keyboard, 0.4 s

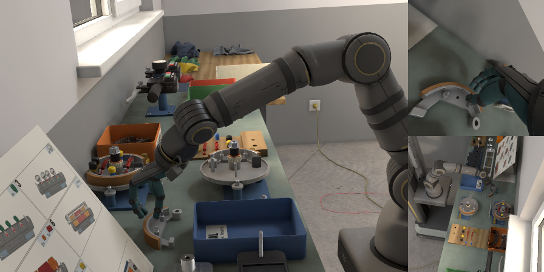R -130 430 779, 0 100 0, -92 0 39, 16, tips 12 25 105, 20 54 106, 5 54 105. Base. Camera 463, -2 34 94, 100 5 0

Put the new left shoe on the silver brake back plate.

> f5
